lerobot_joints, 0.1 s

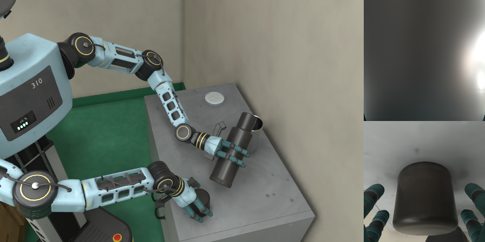R joints 70 -7 -91 48 68 -45 -79, 585 153 39, 35 41 -84, -76 65 0, 94, tips 19 -55 131, 19 56 131, -19 55 132, -19 -54 132. L joints 37 55 -68 87 119 39 96, 656 324 123, 100 0 -1, 0 -55 84, 32, tips 19 24 128, 19 -24 129, -19 -25 129, -19 24 129. Torso joints 807. Camera 819 -330 913, -38 62 -69, 85 52 0
{"right_j1.pos": 69.5, "right_j2.pos": -7.3, "right_j3.pos": -91.5, "right_j4.pos": 47.9, "right_j5.pos": 67.8, "right_j6.pos": -45.0, "right_j7.pos": -78.8, "right_grip.pos": 85, "right_thumb_x.pos": 18.7, "right_thumb_y.pos": -54.9, "right_thumb_z.pos": 131.3, "right_index_x.pos": 18.6, "right_index_y.pos": 55.7, "right_index_z.pos": 131.3, "right_middle_x.pos": -18.6, "right_middle_y.pos": 55.5, "right_middle_z.pos": 131.6, "right_ring_x.pos": -18.6, "right_ring_y.pos": -54.0, "right_ring_z.pos": 131.6, "left_j1.pos": 37.3, "left_j2.pos": 55.2, "left_j3.pos": -67.9, "left_j4.pos": 87.2, "left_j5.pos": 119.4, "left_j6.pos": 39.0, "left_j7.pos": 95.8, "left_grip.pos": 28, "left_thumb_x.pos": 18.6, "left_thumb_y.pos": 23.7, "left_thumb_z.pos": 128.3, "left_index_x.pos": 18.6, "left_index_y.pos": -24.3, "left_index_z.pos": 128.6, "left_middle_x.pos": -18.6, "left_middle_y.pos": -25.1, "left_middle_z.pos": 128.8, "left_ring_x.pos": -18.6, "left_ring_y.pos": 24.4, "left_ring_z.pos": 128.7, "t1.pos": 806.8}

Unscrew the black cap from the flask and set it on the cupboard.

{"right_j1.pos": 70.5, "right_j2.pos": -6.4, "right_j3.pos": -91.2, "right_j4.pos": 50.1, "right_j5.pos": 67.5, "right_j6.pos": -46.1, "right_j7.pos": -77.6, "right_grip.pos": 87, "right_thumb_x.pos": 18.4, "right_thumb_y.pos": -57.1, "right_thumb_z.pos": 131.1, "right_index_x.pos": 18.6, "right_index_y.pos": 56.4, "right_index_z.pos": 130.8, "right_middle_x.pos": -18.6, "right_middle_y.pos": 56.6, "right_middle_z.pos": 130.5, "right_ring_x.pos": -18.6, "right_ring_y.pos": -56.5, "right_ring_z.pos": 131.5, "left_j1.pos": 37.2, "left_j2.pos": 56.1, "left_j3.pos": -66.4, "left_j4.pos": 89.3, "left_j5.pos": 121.8, "left_j6.pos": 38.4, "left_j7.pos": 104.6, "left_grip.pos": 15, "left_thumb_x.pos": 18.5, "left_thumb_y.pos": 2.6, "left_thumb_z.pos": 121.2, "left_index_x.pos": 18.6, "left_index_y.pos": 9.9, "left_index_z.pos": 112.9, "left_middle_x.pos": -18.6, "left_middle_y.pos": 9.4, "left_middle_z.pos": 113.0, "left_ring_x.pos": -18.6, "left_ring_y.pos": -9.7, "left_ring_z.pos": 113.1, "t1.pos": 806.3}
